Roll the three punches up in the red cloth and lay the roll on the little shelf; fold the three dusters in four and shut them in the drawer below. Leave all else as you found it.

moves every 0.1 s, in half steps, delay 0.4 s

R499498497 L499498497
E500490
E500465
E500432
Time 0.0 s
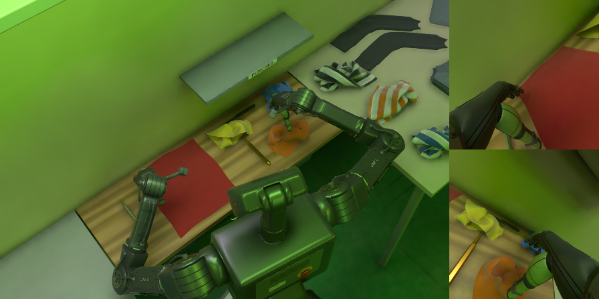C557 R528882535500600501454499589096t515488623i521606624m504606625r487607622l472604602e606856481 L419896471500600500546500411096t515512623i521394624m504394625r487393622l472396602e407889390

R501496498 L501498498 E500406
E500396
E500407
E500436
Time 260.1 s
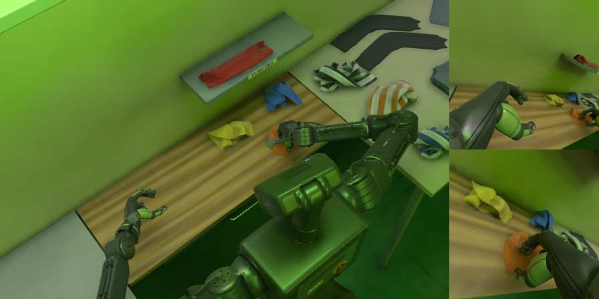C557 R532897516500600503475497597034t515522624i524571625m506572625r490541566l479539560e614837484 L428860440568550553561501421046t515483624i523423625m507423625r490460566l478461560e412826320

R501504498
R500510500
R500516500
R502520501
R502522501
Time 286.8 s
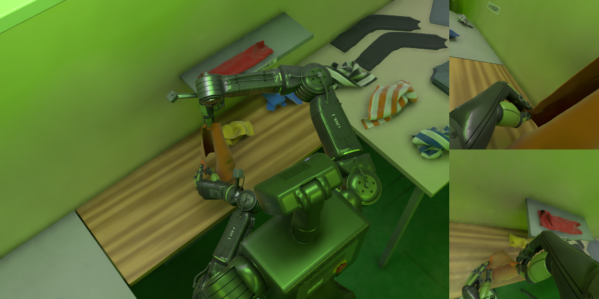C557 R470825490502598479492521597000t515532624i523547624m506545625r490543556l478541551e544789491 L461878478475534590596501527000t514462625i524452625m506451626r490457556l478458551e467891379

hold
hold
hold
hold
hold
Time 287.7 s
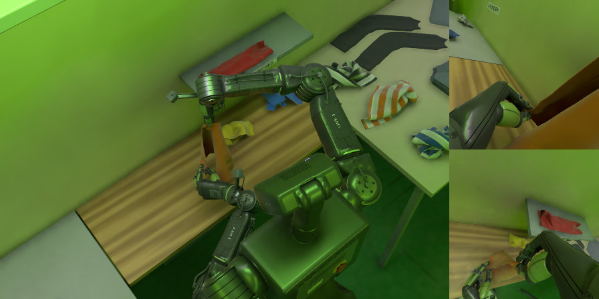C557 R470825490502598479492521597000t515532624i523547624m506545625r490543556l478541551e544789491 L461878478475534590596501527000t514462625i524452625m506451626r490457556l478458551e467891379

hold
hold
R497500496501496503500e505490498 L489496491497504501500
R497504494502494505500e512488500 L477494487494510503500
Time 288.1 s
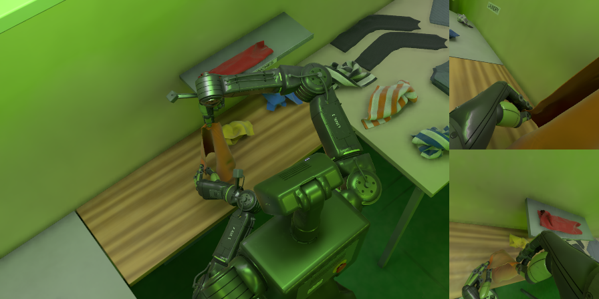C557 R470825490502598479492521597000t515532624i523547624m506545625r490543556l478541551e544789491 L461878478475534590596501527000t514462625i524452625m506451626r490457556l478458551e467891379

R498506492503490506500 L468492480490516506500
R497508489502488508500 L462490474486520508500
R498510487502486508500 L460488469484522507500e432486457
R499512486502486508500 L459486468483524509500
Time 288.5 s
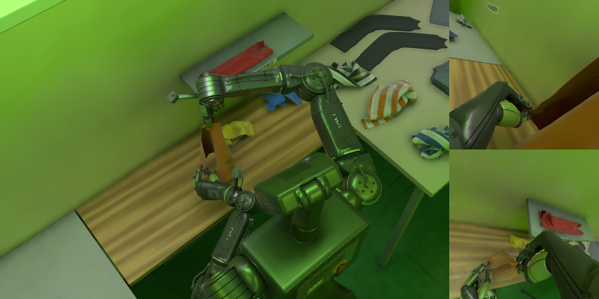C557 R469825490501598479489521597000t515532624i523547624m506545625r490543556l478541551e545787491 L458878477477536590597502524000t514462625i524452625m506451626r490457556l478458551e464890377

R499512486501486510500 L459482468483526509500
R499512486501486510500 L461482467483526509500
R500512484503484511500 L464480466483524509500
R502510485503484511500 L465478469483524509500
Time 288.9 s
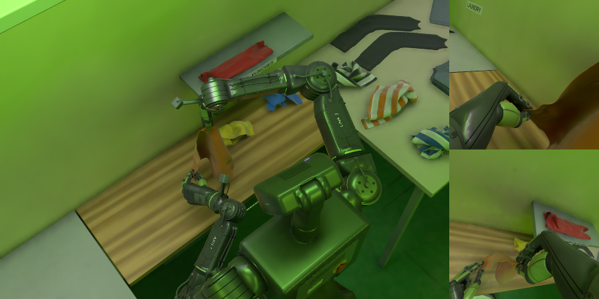C557 R469828488497598481478518596000t515532624i523547624m506545625r490543556l478541551e548789493 L450876471489545588599510507000t514462625i524452625m506451626r490457556l478458551e451888368

R502512485501486510500 L468476471483526509500e430450461
R502512485501486510500 L469478469482526508500e431444459
R501512482502484508500 L471476470482524508500e438440458
R503510483504484509500 L474474469483524509500e446438458
